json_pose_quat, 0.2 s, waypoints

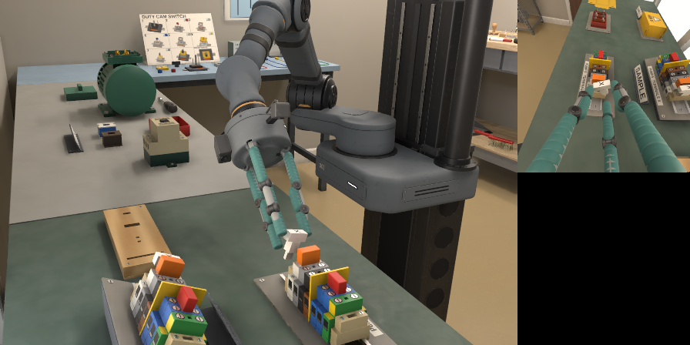R 442 358 90, 5 78 -63, 64 45 62, 40. Base. Camera 756 975 437, -37 -86 -35, -92 40 1
{"arm": {"position": [0.442, 0.358, 0.090], "rotation": [0.128, -0.320, -0.843, -0.413], "gripper": 0.040}, "base": [0.000, 0.000, 0.000]}

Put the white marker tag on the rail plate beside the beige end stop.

{"arm": {"position": [0.436, 0.362, 0.092], "rotation": [0.187, -0.396, -0.802, -0.406], "gripper": 0.027}}
